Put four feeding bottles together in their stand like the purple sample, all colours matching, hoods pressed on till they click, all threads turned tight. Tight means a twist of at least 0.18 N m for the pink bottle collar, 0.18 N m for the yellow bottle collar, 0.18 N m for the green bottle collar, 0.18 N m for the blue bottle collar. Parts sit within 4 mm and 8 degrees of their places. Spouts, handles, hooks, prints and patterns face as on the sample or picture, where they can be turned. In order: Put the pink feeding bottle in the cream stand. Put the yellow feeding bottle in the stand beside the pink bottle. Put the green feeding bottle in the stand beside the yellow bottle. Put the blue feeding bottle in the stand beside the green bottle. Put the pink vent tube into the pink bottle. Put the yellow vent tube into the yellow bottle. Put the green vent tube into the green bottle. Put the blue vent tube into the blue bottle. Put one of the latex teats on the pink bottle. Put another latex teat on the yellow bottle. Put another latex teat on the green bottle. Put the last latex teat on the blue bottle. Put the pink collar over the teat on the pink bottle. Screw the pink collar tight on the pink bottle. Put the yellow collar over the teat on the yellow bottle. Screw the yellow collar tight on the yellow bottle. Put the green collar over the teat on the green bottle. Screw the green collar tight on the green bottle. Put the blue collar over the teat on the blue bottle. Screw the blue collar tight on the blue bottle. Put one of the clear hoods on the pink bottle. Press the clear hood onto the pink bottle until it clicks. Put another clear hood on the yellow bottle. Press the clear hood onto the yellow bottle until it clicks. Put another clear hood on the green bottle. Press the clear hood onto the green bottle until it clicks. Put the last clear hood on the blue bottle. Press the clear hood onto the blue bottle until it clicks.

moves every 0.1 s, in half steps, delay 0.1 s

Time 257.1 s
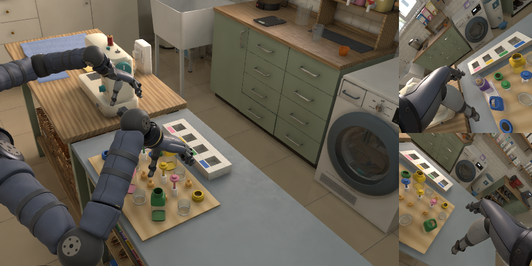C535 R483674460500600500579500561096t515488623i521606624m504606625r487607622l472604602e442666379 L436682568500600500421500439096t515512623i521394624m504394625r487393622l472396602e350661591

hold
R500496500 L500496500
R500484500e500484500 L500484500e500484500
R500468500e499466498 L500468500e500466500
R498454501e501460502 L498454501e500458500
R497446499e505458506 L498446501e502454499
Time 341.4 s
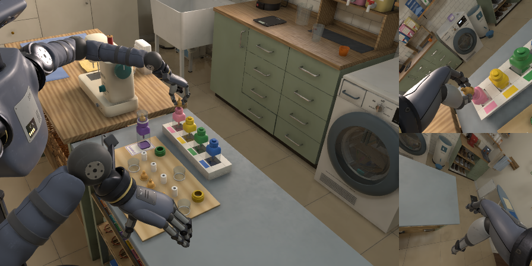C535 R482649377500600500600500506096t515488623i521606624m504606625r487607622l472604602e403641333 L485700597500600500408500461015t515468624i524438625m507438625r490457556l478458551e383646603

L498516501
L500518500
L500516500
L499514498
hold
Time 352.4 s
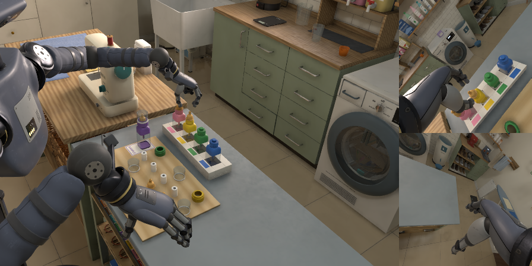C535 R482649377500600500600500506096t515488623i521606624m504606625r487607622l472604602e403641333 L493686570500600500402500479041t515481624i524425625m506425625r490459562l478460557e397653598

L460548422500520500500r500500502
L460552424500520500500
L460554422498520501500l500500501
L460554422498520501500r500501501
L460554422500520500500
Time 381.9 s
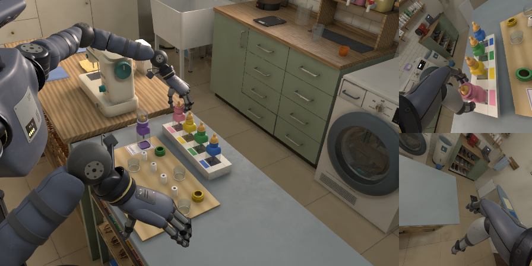C535 R482649377500600500600500506096t515488623i521606624m504606625r487607622l472604602e403641333 L486707597500600500408500538054t515488624i524420625m507419626r490458561l478460555e391633604

L500500500500440500500t500499500l501501504
L500500500500442500500l500500503
L500498500500444500500r500500501
L500498500500440500500
L500498500500432500500
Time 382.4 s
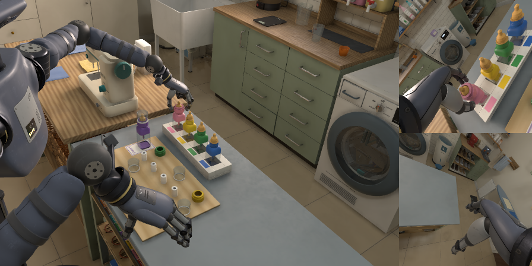C535 R482649377500600500600500506096t515488623i521606624m504606625r487607622l472604602e403641333 L485707597500600500401500484053t515487624i524420625m507419626r490460566l478461559e387631604

L501498502500428500500l501500500
L501500502500416500500
L500500500500404500500
L502500499502398499500e575508477
L503500501500398500500
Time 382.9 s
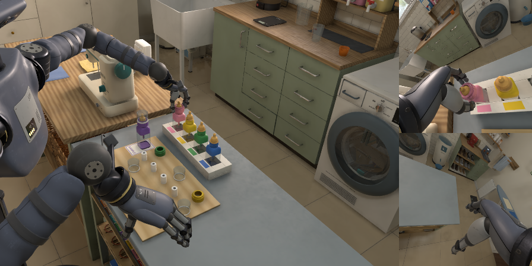C535 R482649377500600500600500506096t515488623i521606624m504606625r487607622l472604602e403641333 L485707597500600499442500418053t515487624i524420625m507419626r490460566l479461559e395634602

L503498501501398502500
L499502498499398503500
L497502499499398503500
L498500501501398502500e573518449
L499502498500398500500
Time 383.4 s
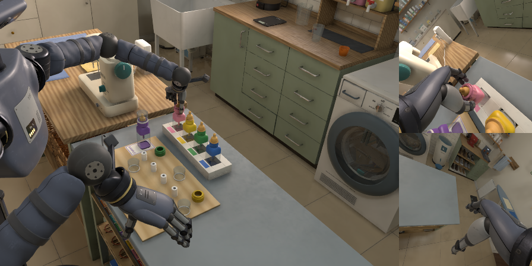C535 R482649377500600500600500506096t515488623i521606624m504606625r487607622l472604602e403641333 L485707598500600500535500406053t515487624i524420625m507419626r490460566l479461559e416638592

L501500497500400500500t500497500i500503500m500504499
L499500498498416501500t500495500i500505500m500506499
L500500500498436501500
L499500503500464500500t500495500i500505500m500505500
L498500501t500499500i500501500m500500501
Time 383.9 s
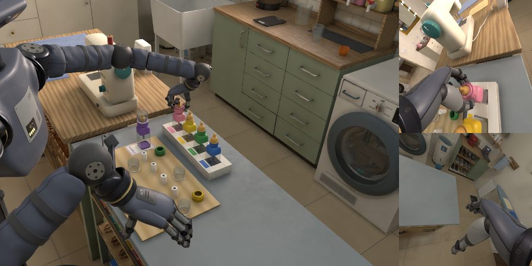C535 R483649377500600500600500506096t515488623i521606624m504606625r487607622l472604602e403641333 L486707597500600499591500458044t515483625i524424625m507424625r490460566l479461559e431643579

Lt500490498i500504499m500504499r500500499
L500500500500500500500t502474494i499511498m499512497r500500497l500500498
Lt503461486i498519495m499519493
Lt503465488i498518496r500500497l501500497
L500500500500504500500t503469490r500500497
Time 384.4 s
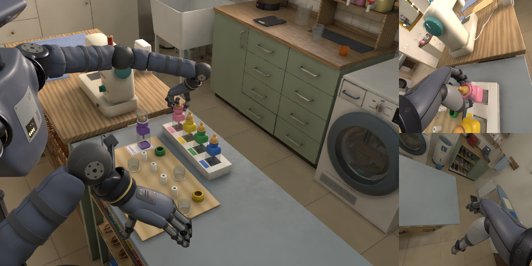C535 R482649377500600500600500506096t515488623i521606624m504606625r487607622l472604602e403641333 L485707597500600500592500460037t515478624i524427625m506425625r490460563l479461557e432643578

L500500500500524500500t502475493i498514498m500515496l501499498e487492515
L498502501500550500500t501480495i499511498m500512497r500500497l501499498
L499502503500574500500t500486497i499507499m500508498l500500498
L498502501500592500500t499490498i500505499m500506499r500499497l500500498e448480550
L498502501500600500500t499493499i499504499m500505499l500500498
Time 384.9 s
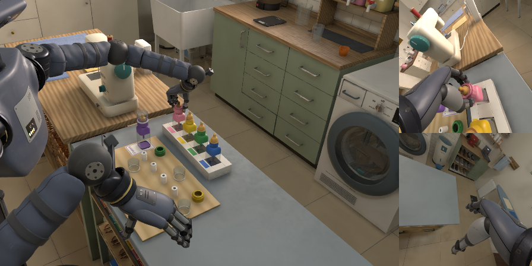C535 R482649377500600500600500506096t515488623i521606624m504606625r487607622l472604602e403641333 L486707598500600500565500424038t516480624i524427625m506426625r490460560l479460554e426641584

L498502501500600500500t499494499i500503499m500504499r500499498l500499498
L500502500500600500500t499495499i500502500r500499499l500499499
L500502500500602500500t499491499i500503500m500505499e423482544
L498502501500602500500t499486497i499506499m500507498r500499499l500499500
L498502501497602499500t499482497i499508499m500508498
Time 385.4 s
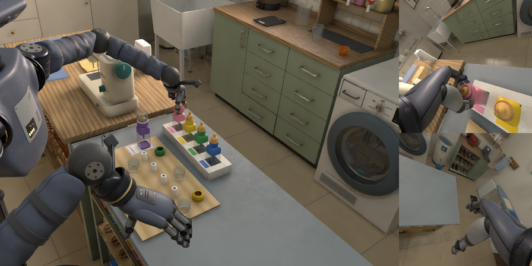C535 R482649377500600500600500506096t515488623i521606624m504606625r487607622l472604602e403641333 L486707597500600500474500404039t516481624i524427625m506426625r490458557l478459552e408636597

L498504501497602499500t499484497i499507499r500499499l500499499
L499502503500600500500
L499502503500588500500t499487498i499506499
L499504503497574499500t499489498i499505499m500506499e473486508
L500504504497566499500t499491499i499504499
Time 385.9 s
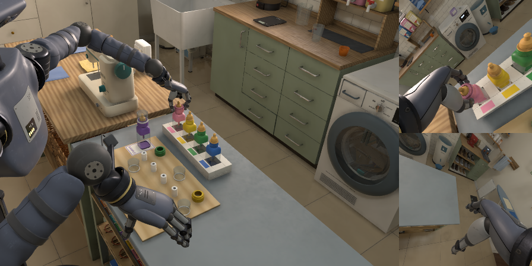C535 R482649377500600500600500506096t515488623i521606624m504606625r487607622l472604602e403641333 L485707597499600500408500462038t515480624i524427625m506426625r490457557l478458551e389632604

L500502504500562500500t499492499m500505499
L500504504500556500500t499493499i500503500
L500504504498554501500t499492499i500504500
L502502504498556501500t499491499
L502504504498558501500t499492499
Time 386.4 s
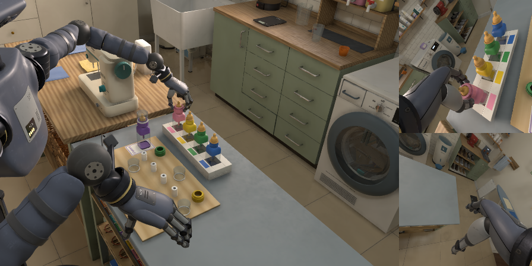C535 R482649377500600500600500506096t515488623i521606624m504606625r487607622l472604602e403641333 L485707597500600501402500518039t515481625i524427626m506426625r490457557l478458551e387631604

L502504504500560500500t499493499i499503499m500504499e525522493
L501502502500562500500t499495499i499502499m500503499l500500501e528534489
L501502502498562501500t500498500i500501500m500501500l500500501
L501504502498558501500t500501500i500499500m500499500l500500499
L503502501498536501500t500502500i500498500m500498500l500500499
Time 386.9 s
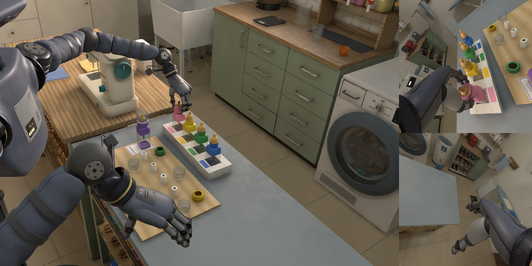C535 R482649377500600500600500506096t515488623i521606624m504606625r487607622l472604602e403640333 L485707597500600500427500569040t516481625i524427625m506426625r490457557l478458552e394637602

L502502499498508501500t499503500i500497500m500497500
L500500500500476500500t499504500i500496500m500496500
L499498503500450500500t500505500i500494500m500495500r500501504l501502502
L498498501500440500500t500503500l501501503
L497498499500436500500l501502506
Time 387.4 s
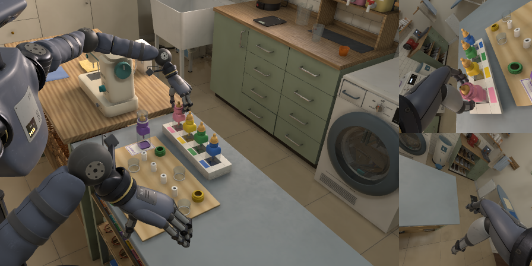C535 R482649377500600500600500506096t515488623i521606624m504606625r487607622l472604602e403640333 L486707598500600500418500557051t515487625i524421625m506420625r490458558l478459552e394637602

L499498498500436500500r500503504l500501503
L502500499500438500500r500502504
L502500499500440500500l500500502
L500498500500442500500r500500502
L500498500500440500500r500500502
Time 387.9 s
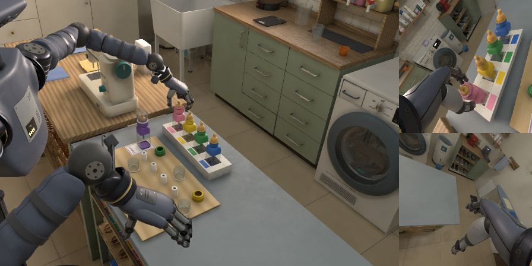C535 R482649377500600500600500506096t515488623i521606624m504606625r487607622l472604602e403640333 L485707597500600500400500502053t515487625i524419625m506419625r490460564l478461557e386633604

L500500500500434500500l501500502
L502500499500428500500r500499501
L503500501500420500500
L501500502500410500500
L503500501502402499500e566516481
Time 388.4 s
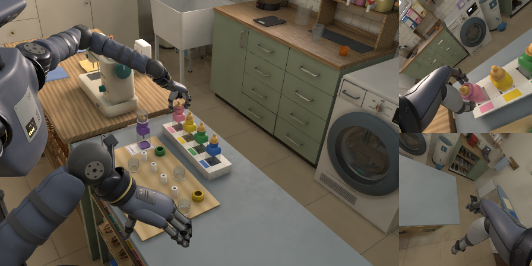C535 R482649377500600500600500506096t515488623i521606624m504606625r487607622l472604602e403640333 L485707597500600499421499438053t515487625i524419625m506419625r490460566l479461559e390635604

L501500502500398500500
L503498501500396500500
L499502498501396502500
L499502498499398503500
L500500500499398503500e578518449
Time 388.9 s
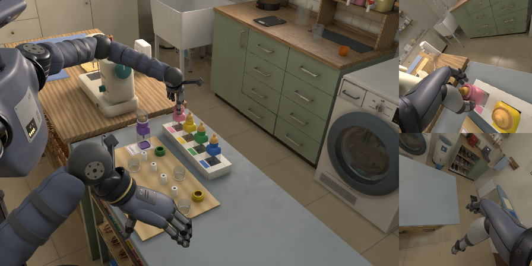C535 R482649377500600500600500506096t515488623i521606624m504606625r487607622l472604602e403641333 L486707598501600500507500400053t515487625i524419625m506419625r490460566l479461559e409641596

L500500500499398503500
L499500498501398502500
L497502497501406502500t500495500i500505500m500505500
L499500498500426500500
L500500500500450500500i500505500m500505500
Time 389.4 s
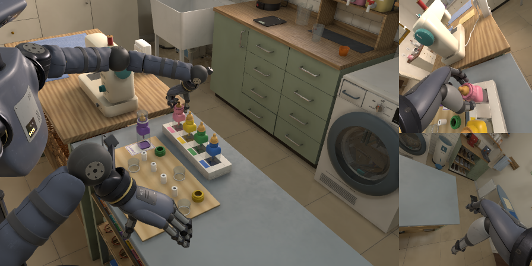C535 R483649377500600500600500506096t515488623i521606624m504606625r487607622l472604602e403640333 L486707597500600500584500446049t515485625i524421625m506421625r490460566l479461559e427646581

L498500501500478500500t500496500i500505500m500505500
Lt500492499m500504499
L499500503500500500500t501477495i499510498m500510497r500500498l500500498
Lt503463488i498517496m499516494r500500497
Lt503465488l501500497
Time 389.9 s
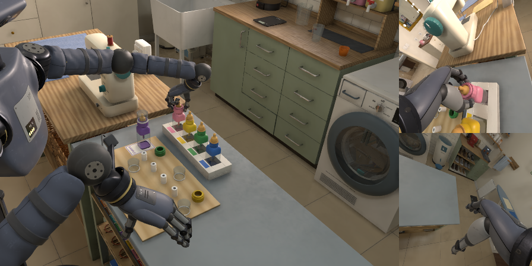C535 R482649377500600500600500506096t515488623i521606624m504606625r487607622l472604602e403640333 L485707597500600500592500460039t515480624i524426625m506426625r490460565l479461558e431647577

L500500500500512500500t502471491i498516496m500515495r500500497e492492510
L500500500500536500500t502476494i499513498m500513497r500500497l501499498
L500502500500562500500t501483496i499510498m501509498l500500498
L498502501500586500500t500491498i500505499m500505499r500500497l500500498
L498502501500598500500t500494499i499504499m500504499l500500498
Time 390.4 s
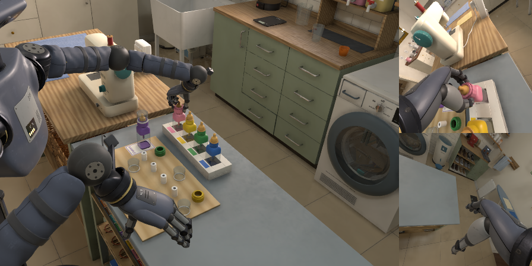C535 R482649377500600500600500506096t515488623i521606624m504606625r487607622l472604602e403641333 L486707597500600500572500431038t515480624i524426625m506426625r491460561l479460555e427646582

L498502501500600500500t500495499r499499497l500499498e435478554
L500502500498600501500t500492499r499499499
L500502500498602501500t500487498i500506499m500506499r499499499l500499499
L500502500499602498500t501479496i499509499m500509498r500498499
L500502500499600498500t501476494i499511498m500510497
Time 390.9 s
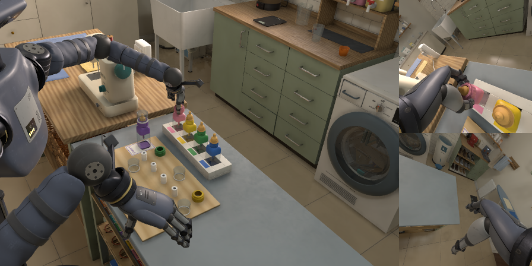C535 R482649377500600500600500506096t515488623i521606624m504606625r487607622l472604602e403641333 L486708597499600500483500401039t515481624i524427625m506427625r490459558l478459552e409641596

L500502500498600501500t501478495r500499499l500499499
L501502502498602501500t501481496i499509498m500509498r500499499e434472524
L501500502499596498500t500483497m500508498
L499502503499580498500t500484497i499507499m500507498r500499499
L499502503497570499500t500486497
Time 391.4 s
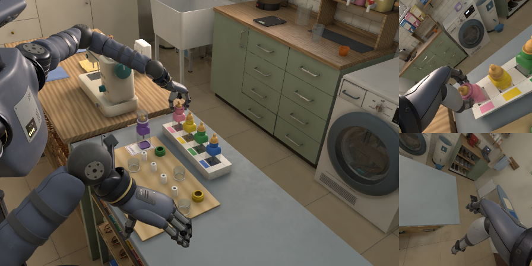C535 R482649377500600500600500506096t515488623i521606624m504606625r487607622l472604602e403641333 L485708597500600501411500455039t516480624i524427625m506427625r490457557l478458551e390635604

L501502502498566501500t500487498i500506499m500506499
L501502502498560501500t500488498
L501502502498558501500
L502502504500558500500t500489498i499506499
L501502502500560500500m500506499
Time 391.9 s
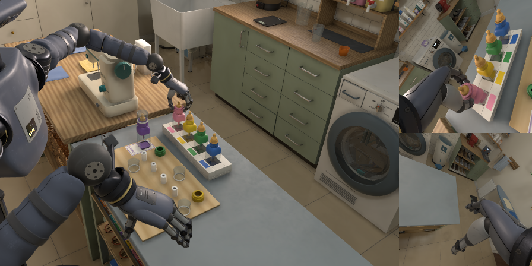C535 R482649377500600500600500506096t515488623i521606624m504606625r487607622l472604602e403641333 L485708597499600500401499514039t516481624i524427625m506427625r490457556l478458551e386633604

L501502502500562500500t499489498i499505499m500505499
L501500502500564500500t499490499e533530489
L500502500500564500500t500496500i500502500m500502500
L500502500500562500500t500501500i500499500m500499500
L500500500500544500500t500501500i500498500m500498500
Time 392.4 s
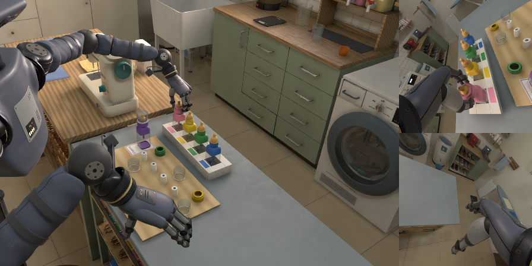C535 R482649377500600500600500506096t515488623i521606624m504606625r487607622l472604602e403640333 L485708597500600500425500566040t516482625i524426625m506426625r490457556l478458551e394639602

L500500500500514500500t500503500i500497500m500497500
L501500502500482500500t500504500i500496500m500496500
L499500503500456500500t500505500i500495500m500495500r500501502l500501501
L498498501500440500500t499503500m500496500r500502506l501503503
L499498498501436502500r500501504l500501503
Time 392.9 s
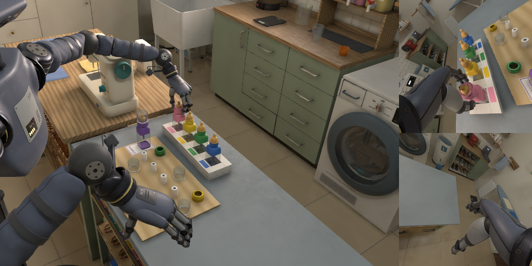C535 R482649377500600500600500506096t515488623i521606624m504606625r487607622l472604602e403640333 L485708598500600500419500559051t516487625i524421625m506421626r490457557l478458552e394640602

L499500498501434502500r500503504l501501505
L502500499502436499500r500502504l500501504
L502498499499438498500l501501504
L499498498499440498500
L498500501500438500500r500500502l500500502
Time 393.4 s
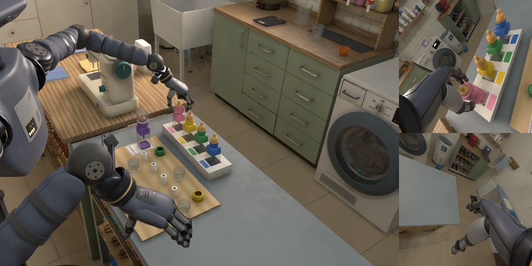C535 R482649377500600500600500506096t515488623i521606624m504606625r487607622l472604602e403640333 L485708597500600500400500503053t515487625i524420625m506419626r490461564l479461558e386635604

L500500500500432500500r500499501l500500501
L503498501500428500500r500499501
L503498501500422500500
L503500501500410500500
L502500499502400499500e565526479
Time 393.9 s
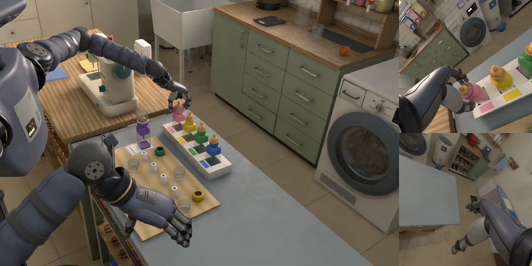C535 R482649377500600500600500506096t515488623i521606624m504606625r487607622l472604602e403640333 L485708597500600499427499431053t515487625i524420625m506419626r490460566l479461559e392639603

L501500502503398501500
L501500502501398502500
L500500500498396501500
L499500498498396501500e582522453
L499500498501398502500
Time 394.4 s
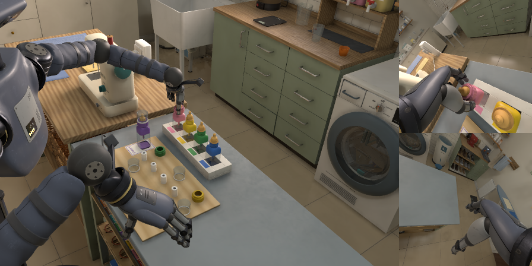C535 R482649377500600500600500506096t515488623i521606624m504606625r487607622l472604602e403641333 L486707598501600499507499400053t515487625i524420625m506419626r490460566l479461559e408645596

L502500499501398502500
L499502498499398503500
L499502498498408501500t500495500i500505500m500505500e562500447
L499500498500426500500e548484460
L498498501500450500500i500505500m500505500e534482473
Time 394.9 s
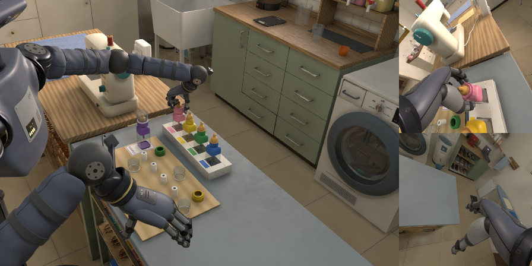C535 R483649377500600500600500506096t515488623i521606624m504606625r487607622l472604602e403641333 L486708597500600500584500445049t515485625i524422625m506422626r490460566l479461559e427649581

L498498501500478500500t500495500i500504500m500504500
Lt500491499i499504500m500504499
L500500500500500500500t502476494i499511498m500511496r500500497l500500498
Lt503463487i498518495m500518493l501500497
L500500500t503468490i498517496m500516495r500500497
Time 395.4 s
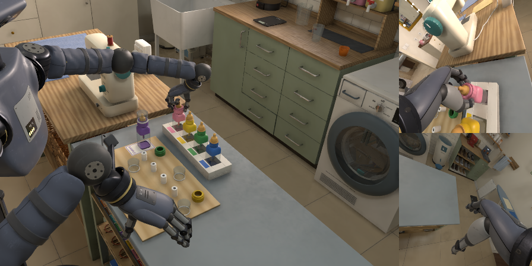C535 R482649377500600500600500506096t515488623i521606624m504606625r487607622l472604602e403640333 L485707597500600500592500460038t515479624i524426625m506426625r490460564l479461558e431647577

Lt502475493i498513497m500513496r500500497l501499497
L498500501500512500500t501482495i499510498m500509497r500500497
L500502500500536500500t500488497i499507499m500506498l500500498
L500502500500562500500t500491498i500504499m500504499r500500497l500500498
L498502501500584500500t500493499i500503500m500503500l500500498
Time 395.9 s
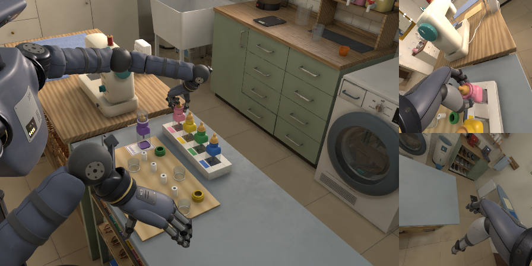C535 R482649377500600500600500506096t515488623i521606624m504606625r487607622l472604602e403640333 L486708597500600500582500443039t515480624i524426625m506426625r490460560l479460555e429647580

L498502501500598500500t500492499i500505499r500499497l500499498e440480556
L500502500500602500500t500487498i499507499m500506499l500499498
L500502500498600501500t501482496i499509498m500508497
L500502500498600501500t501481496r499499499l500499499
L500502500500602500500t501480496i499511498m500510498
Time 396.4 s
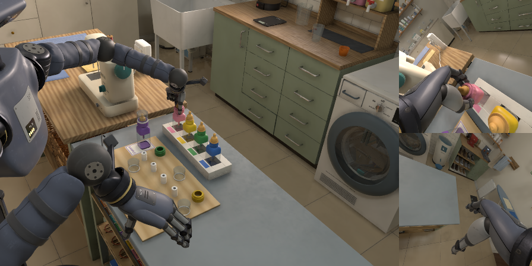C535 R482649377500600500600500506096t515488623i521606624m504606625r487607622l472604602e403641333 L486708597500600500503500400039t515480624i524427625m506427625r491459557l479459552e413642593

L500502500499602498500r499499499
L498502501497600499500r500498499e426468532
L499502503498600501500
L501502502500594500500t500484497i499508499m501507498
L500504500499582498500t500487497i499507499m501506498
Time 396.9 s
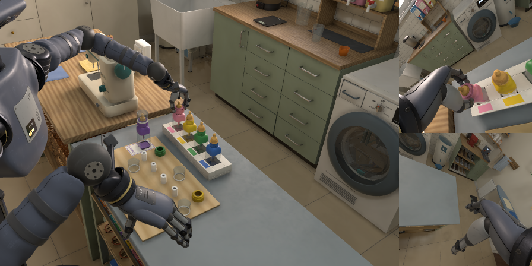C535 R482649377500600500600500506096t515488623i521606624m504606625r487607622l472604602e403641333 L485708597499600500419499441038t516480624i524427625m506427625r490457556l478458551e393636603

L499504503497572499500t499489498i499506499m501505499
L501504502498564501500t499491498i499505499m500505499
L501502502498558501500t500489498i499506499
L501502502498556501500t500487498i499507499m500507499
L501504502498556501500t501484497i498509499m500508498
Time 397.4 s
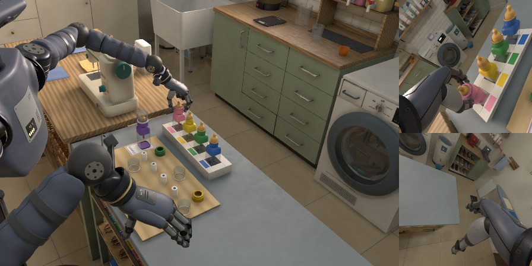C535 R482649377500600500600500506096t515488623i521606624m504606625r487607622l472604602e403641333 L485708597500600500400500502039t515480624i524426625m506426625r490457556l478458551e386633604

L501504502500558500500t501483497m500509498
L501502502500562500500t501484497m500508498
L501502502500564500500t500486498i499507499m500506499e535528490
L501502502498564501500t500494499i500504499m500503499
L500502500500564500500t499500500i501500500m500499500
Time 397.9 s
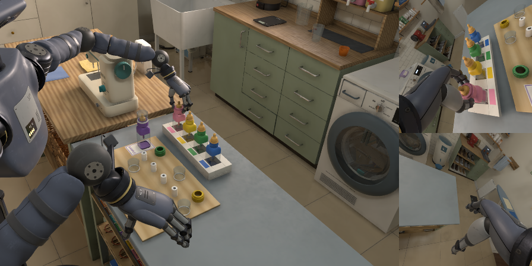C535 R482649377500600500600500506096t515488623i521606624m504606625r487607622l472604602e403641333 L485708597500600500417500556039t516480624i524426626m506427625r490457556l478458551e391637603

L500502500500546500500t500502500i500498500m500498500
Lt500503500i500497500m500497500
L500500500501484502500t500504500i499496500m500496500
L501500502501456502500t500505500i500495500m500494500r500502502l500501501
L498498501500440500500t499504500r500501504l501503503
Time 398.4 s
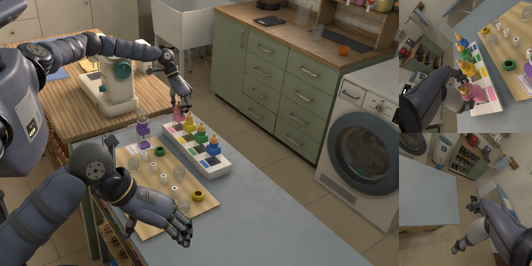C535 R483649377500600500600500506096t515488623i521606624m504606625r487607622l472604602e403641333 L486708597500600500427500568047t516485624i524422626m506423625r490457556l478458551e397641601

L498498501502436499500r500502507l500502505
L500500500502438499500i500499500l500501503
L501500497500438500500r500500504l500500502
L499500498498438501500r500500502l501500502
L500498500499440498500r500500502
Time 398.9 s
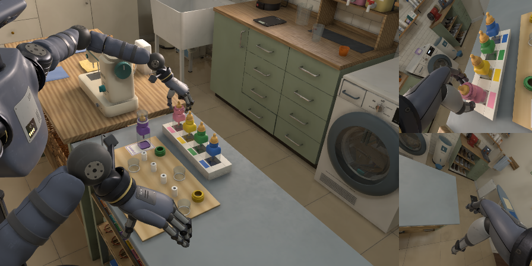C535 R482649377500600500600500506096t515488623i521606624m504606625r487607622l472604602e403641333 L485708597499600500401499516054t515488624i524419626m506419625r490459563l478461556e387636604

L500498500500440500500
L500500500500434500500r500500502l500500502
L502500499500426500500r500501501
L503498501500420500500t500499500r500501501l500500502
L503498501502408499500
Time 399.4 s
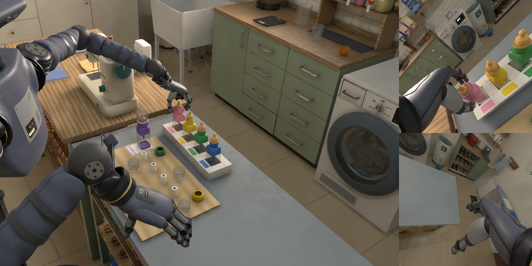C535 R482649377500600500600500506096t515488623i521606624m504606625r487607622l472604602e403641333 L485708597499600499411499454054t515488624i524419626m506419625r490460566l479461559e387636604

L503500501502398499500
L501500502500396500500
L500500500500394500500
L500502500501394502500e586528456
L500502500499394503500
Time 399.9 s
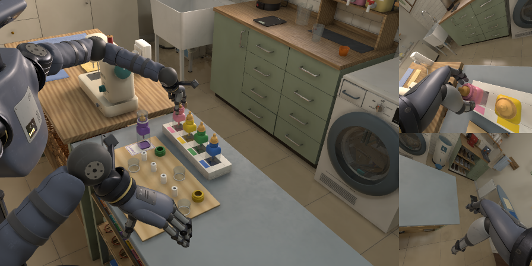C535 R482649377500600500600500506096t515488623i521606624m504606625r487607622l472604602e403641333 L486708598501600500487500401053t515487624i524419626m506419625r490460566l479461560e403644598

L500500500499394503500
L499500498499400503500t500495500i500505500m500505500
L499500498501418502500t500488500i500512500m500512500
L499500498500440500500m500512500
L499500498500468500500t501489498i499505499m500505498r500500499l500500499
